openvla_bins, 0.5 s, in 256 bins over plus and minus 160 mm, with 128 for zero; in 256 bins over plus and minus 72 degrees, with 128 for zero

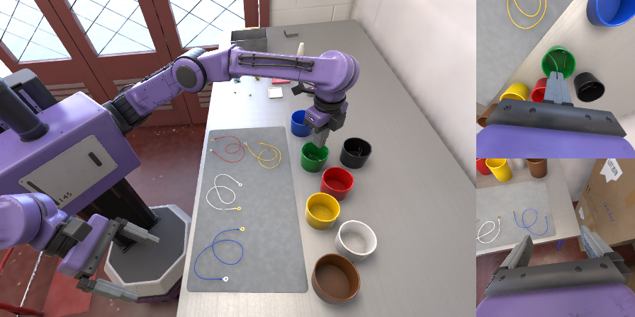R -185 205 459, 76 53 38, -11 67 -73, 94. L 223 -48 664, 10 63 77, 84 -47 28, 1. Camera 611, -10 -64 -77

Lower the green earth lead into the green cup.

128 128 128 128 128 128 255 130 133 146 138 191 204 0
